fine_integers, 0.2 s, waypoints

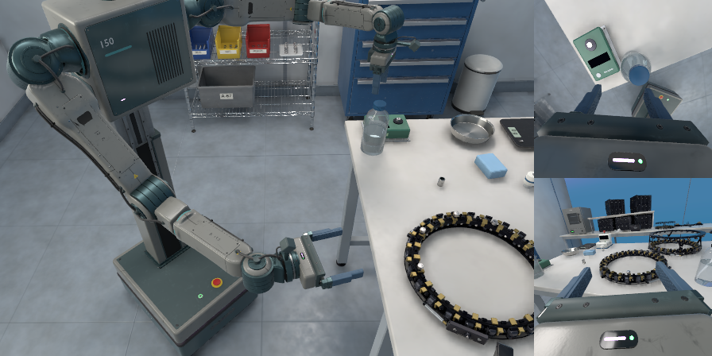R 775 61 170, 50 87 0, 87 -50 0, 110. L 471 618 242, 3 3 -100, 28 -96 -2, 72. Camera 1066 -444 933, -54 49 -68, 70 71 -3
77535,6095,16958,-15857,-9155,-15849,11000,47093,61785,24163,-30885,-4398,-520,7200

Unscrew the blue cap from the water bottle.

77538,6067,16950,-15852,-9151,-15849,11000,48634,59888,24281,-30864,-4394,-510,7200
